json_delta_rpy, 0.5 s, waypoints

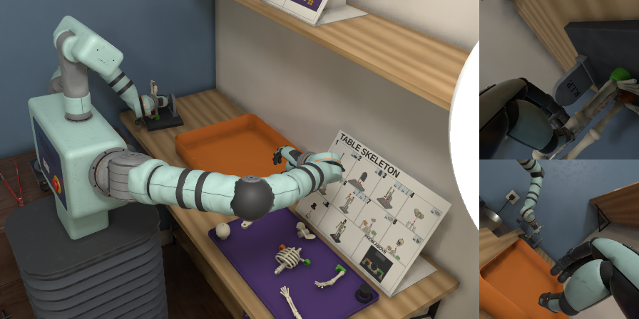R 480 -262 241, 4 51 -86, 7 86 51, 25, tips 12 21 105, 18 58 105, 3 58 105. L 470 523 116, 20 96 -21, -96 24 17, 6, tips 10 -27 104, 17 -46 105, 4 -46 104. Base. Camera -268 -1131 1059, 47 67 -57, 83 -56 2

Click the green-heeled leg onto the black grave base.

{"right": {"position": {"x": 1.3, "y": 2.1, "z": 0.3}, "rotation": {"roll": -0.1, "pitch": 0.0, "yaw": 0.0}, "thumb": {"thumb_x": 0.2, "thumb_y": 0.6, "thumb_z": 0.0}, "index": {"index_x": 0.0, "index_y": 0.1, "index_z": 0.0}, "middle": {"middle_x": 0.0, "middle_y": 0.1, "middle_z": 0.0}}, "left": {"position": {"x": 0.3, "y": 1.9, "z": 1.6}, "rotation": {"roll": -0.4, "pitch": 0.5, "yaw": 0.0}, "grip": 0.00, "thumb": {"thumb_x": 3.6, "thumb_y": -19.0, "thumb_z": -6.9}, "index": {"index_x": 0.3, "index_y": 12.0, "index_z": -5.0}, "middle": {"middle_x": 0.2, "middle_y": 5.1, "middle_z": -2.0}}}
